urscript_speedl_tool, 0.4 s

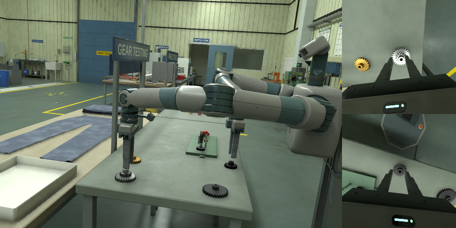R 317 405 1192, 0 100 1, -3 1 -100, 44. L -141 407 1000, 0 100 1, -10 1 -99, 44. Base. Camera 471, 1 20 98, 100 -7 0

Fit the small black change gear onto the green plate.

speedl(in_tool([-0.001, 0.007, 0.005, 0.00, 0.00, 0.00]), a=5) # right
rq_move(167) # right
speedl(in_tool([-0.006, 0.010, 0.005, 0.00, 0.00, 0.00]), a=5) # left
rq_move(167) # left
set_base([0.000, 0.000, 0.000])
